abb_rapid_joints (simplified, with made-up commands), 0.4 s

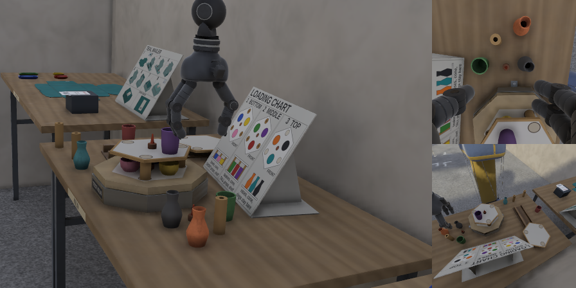R joints 110 60 -123 112 -72 3 -37, 670 -437 228, 0 0 -100, -100 6 0, 85, tips 0 -54 177, 15 53 178, -15 53 178. Torso joints 768. Base. Camera 150 -1544 507, 44 86 -25, 90 -44 7
MoveAbsJ [110.0,60.0,-123.1,111.8,-72.2,3.3,-37.2], v10, fine, tool0;
g_MoveTo 84.6;
Set_thumb [0.0,-54.3,176.5];
Set_index [15.2,52.6,178.0];
Set_middle [-15.2,53.0,178.3];
Set_torso [768.3];
Set_base [0.0,0.0,0.0];

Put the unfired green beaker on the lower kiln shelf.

MoveAbsJ [103.4,55.1,-124.6,101.3,-65.5,2.8,-38.2], v300, fine, tool0;
g_MoveTo 84.8;
Set_thumb [0.0,-54.0,176.5];
Set_index [15.2,53.1,178.0];
Set_middle [-15.2,53.5,178.3];
Set_torso [763.2];
Set_base [-0.1,0.1,0.0];
